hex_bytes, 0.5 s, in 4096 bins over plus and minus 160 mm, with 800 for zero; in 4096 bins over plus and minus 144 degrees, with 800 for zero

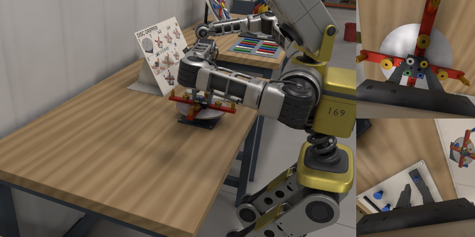R 123 587 1578, 0 100 0, -79 1 61, 25. L 121 578 1307, 0 100 0, -93 0 37, 52. Base. Camera 662, 2 45 89, 100 -5 0

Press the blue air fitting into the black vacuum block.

82D8249607F78037F5C4D82D7F4754800800800646800800800
